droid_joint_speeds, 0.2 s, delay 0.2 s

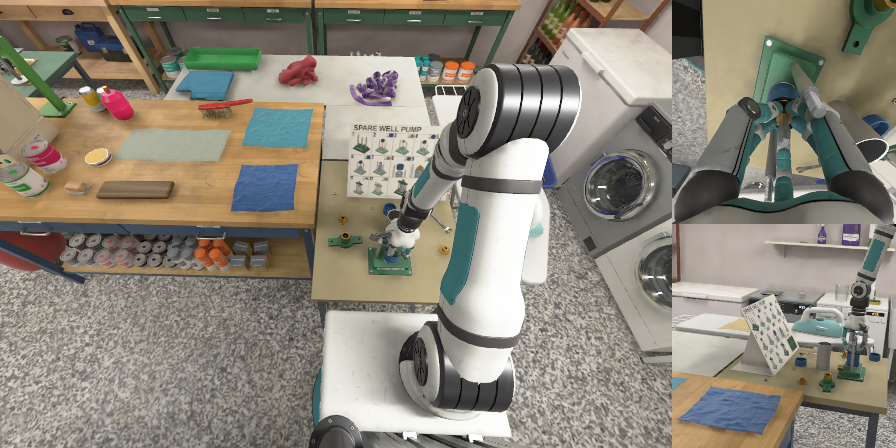R joints 1 35 129 10 16 24, 447 3 110, 0 5 -100, 81 -58 -2, 18, tips 0 -16 147, 16 -5 148, 10 14 148, -10 14 147, -15 -6 147. Torso joints 865. Base. Camera 12 190 938, 54 2 -84, 3 -100 0

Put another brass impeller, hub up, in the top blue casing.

[0.00, 0.00, 0.00, 0.00, 0.00, 0.00, 0.82, 0.000, -0.022, -0.005, 0.027, -0.011, -0.003, 0.010, 0.015, -0.001, -0.011, 0.017, -0.002, -0.017, -0.004, 0.000, 0.000, 0.000, 0.000, 0.00]
